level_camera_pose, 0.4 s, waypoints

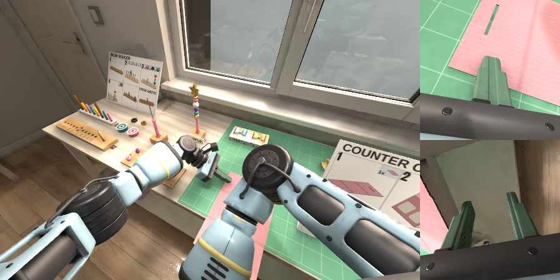R 12 587 58, 24 86 45, -39 51 -77, 40. L 69 537 346, 78 57 -25, -31 0 -95, 0. Base. Camera 1316, 0 69 73, 100 0 0
R503647264524586545461551423040 L517634337578557475469500405000 B500500500

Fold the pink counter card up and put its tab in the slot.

R505638268523586545461550423040 L517637336577558475469500405000
